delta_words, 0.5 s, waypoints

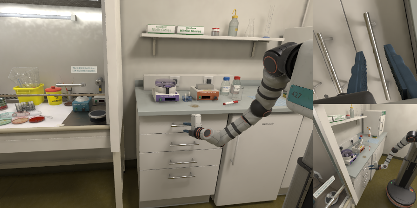R 194 507 981, -47 28 84, -5 -95 30, 32. Camera 1303, 1 33 94, 100 -3 0

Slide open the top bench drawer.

R left 30 down 7 away 57 tipaway 0 close 7
